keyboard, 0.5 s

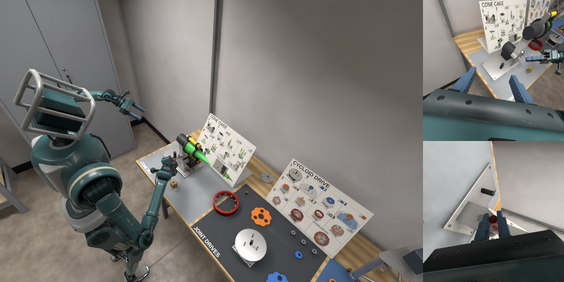R -188 954 864, 5 44 90, -38 -82 43, 16. L -406 788 1090, 81 58 -5, -7 1 -100, 74. Base. Camera 1088, 3 67 74, 100 -5 0

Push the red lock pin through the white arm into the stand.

R> d10 w9 x8
